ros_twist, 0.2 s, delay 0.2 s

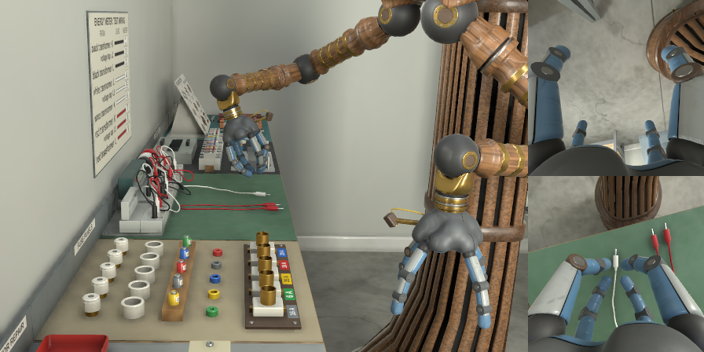R 514 -241 91, -39 10 -92, 80 53 -28, 32, tips 0 -26 179, 25 0 178, 0 26 179, -25 0 178. L 158 597 51, 0 0 -100, 45 -89 0, 195, tips 0 110 179, 110 0 179, 0 -110 179, -110 0 179. Base. Camera 550 1700 576, -3 -97 -25, -100 3 3

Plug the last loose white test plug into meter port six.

right_twist: {linear: {x: -0.032, y: 0.011, z: -0.061}, angular: {x: 0.14, y: 0.56, z: 0.00}}
right_gripper: {position: 0.032}
right_thumb: {thumb_x: 0.000, thumb_y: 0.000, thumb_z: 0.000}
right_index: {index_x: 0.000, index_y: 0.000, index_z: 0.000}
right_middle: {middle_x: 0.000, middle_y: 0.000, middle_z: 0.000}
right_ring: {ring_x: 0.000, ring_y: 0.000, ring_z: 0.000}
left_twist: {linear: {x: 0.000, y: 0.000, z: 0.000}, angular: {x: 0.00, y: 0.00, z: 0.00}}
left_gripper: {position: 0.195}
left_thumb: {thumb_x: 0.000, thumb_y: 0.000, thumb_z: 0.000}
left_index: {index_x: 0.000, index_y: 0.000, index_z: 0.000}
left_middle: {middle_x: 0.000, middle_y: 0.000, middle_z: 0.000}
left_ring: {ring_x: 0.000, ring_y: 0.000, ring_z: 0.000}
cmd_vel: {linear: {x: 0.000, y: 0.000}, angular: {z: 0.00}}
